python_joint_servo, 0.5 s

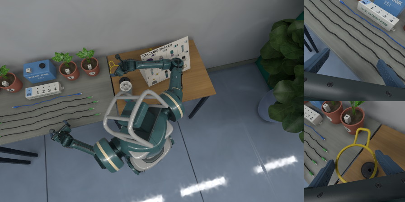R joints 72 51 -70 115 55 -67 -138, 541 -152 1062, 62 26 -74, 39 -92 1, 93. L joints 3 0 30 113 17 -64 160, 493 409 912, 80 14 -58, 17 -98 1, 110. Torso joints 453. Base. Camera -142 123 2194, 27 -26 -93, -64 -77 3
right.servo_j([1.256, 0.882, -1.230, 2.000, 0.952, -1.169, -2.413])
right.gripper.move(0.093)
left.servo_j([0.061, -0.002, 0.520, 1.969, 0.292, -1.123, 2.786])
left.gripper.move(0.110)
torso.move(0.453)
base.move(0.000, 0.000, 0.000)

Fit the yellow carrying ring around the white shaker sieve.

right.servo_j([1.354, 0.940, -1.139, 2.189, 1.310, -1.185, -2.699])
right.gripper.move(0.085)
left.servo_j([0.061, -0.002, 0.520, 1.968, 0.291, -1.124, 2.786])
